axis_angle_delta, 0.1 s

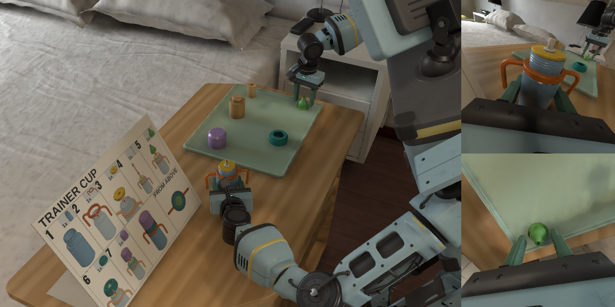R 375 -500 36, 0 0 -100, 91 -42 0, 50. L 564 -30 48, 28 -94 -18, -96 -29 0, 59. Base. Camera 383 963 996, 13 -76 -64, -99 -17 0

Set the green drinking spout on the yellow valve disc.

right position: 0.0 0.0 -1.0; rotation: -0.64 -0.39 -0.66 0.3
left position: 0.0 0.0 -0.1; rotation: 0.82 -0.57 -0.03 0.1; gripper: 4.9
base: 0.0 0.0 0.0
